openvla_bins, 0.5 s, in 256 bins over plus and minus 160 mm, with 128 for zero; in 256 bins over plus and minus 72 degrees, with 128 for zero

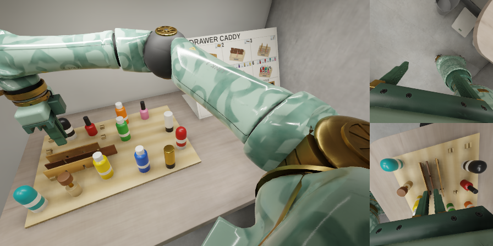R -319 38 446, 1 75 67, -39 -61 69, 13. L -398 329 63, -1 75 67, 75 -43 50, 110. Base. Head -52 42. Camera 1284, 0 -74 -67

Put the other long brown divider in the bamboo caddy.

127 128 127 128 128 128 30 128 128 128 128 128 128 255 128 128 128 128 128
